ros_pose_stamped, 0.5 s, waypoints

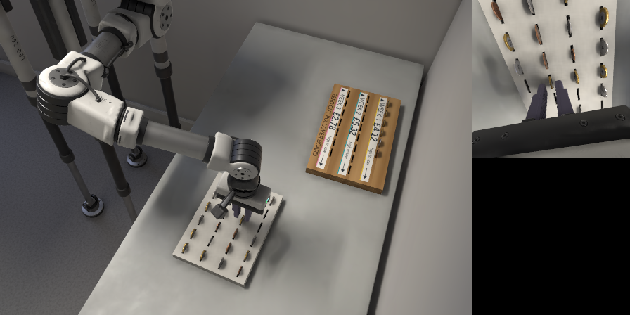R 652 -236 49, -1 0 -100, -99 -12 0, 16. Base. Camera 897 -682 978, -30 51 -81, 86 51 0
pose: {position: {x: 0.6524, y: -0.2362, z: 0.0492}, orientation: {x: 0.747, y: -0.665, z: -0.003, w: 0.001}}
gripper: {position: 0.0159}
base: {forward: 0.0000, left: 0.0000, turn_left: 0.000}

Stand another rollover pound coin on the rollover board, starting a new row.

pose: {position: {x: 0.6525, y: -0.2362, z: 0.0355}, orientation: {x: 0.747, y: -0.665, z: -0.003, w: 0.001}}
base: {forward: 0.0000, left: -0.0002, turn_left: 0.000}
